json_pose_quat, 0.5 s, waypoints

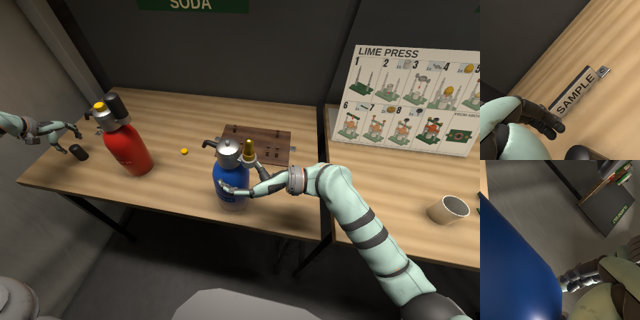R 415 94 172, 49 87 0, -87 49 0, 81, tips 13 -10 103, 18 89 104, 3 89 105. L 488 689 73, 0 0 -100, -100 -1 0, 56, tips 13 -6 104, 17 -74 105, 3 -76 105. Base. Head 12 43. Camera 151 20 558, 60 15 -78, 21 -98 -3
{"right": {"position": [0.415, 0.094, 0.172], "rotation": [0.611, -0.359, 0.610, 0.356], "gripper": 0.081, "thumb": [0.013, -0.010, 0.103], "index": [0.018, 0.089, 0.104], "middle": [0.003, 0.089, 0.105]}, "left": {"position": [0.488, 0.689, 0.073], "rotation": [0.000, 0.710, -0.705, 0.001], "gripper": 0.056, "thumb": [0.013, -0.006, 0.104], "index": [0.017, -0.074, 0.105], "middle": [0.003, -0.076, 0.105]}, "base": [0.000, 0.000, 0.000], "head": [0.211, 0.751]}

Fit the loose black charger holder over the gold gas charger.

{"right": {"position": [0.432, 0.121, 0.168], "rotation": [0.611, -0.358, 0.611, 0.355]}, "left": {"position": [0.487, 0.689, 0.043], "gripper": 0.044, "thumb": [0.013, -0.012, 0.104], "index": [0.017, -0.069, 0.105], "middle": [0.003, -0.067, 0.105]}, "head": [0.208, 0.752]}
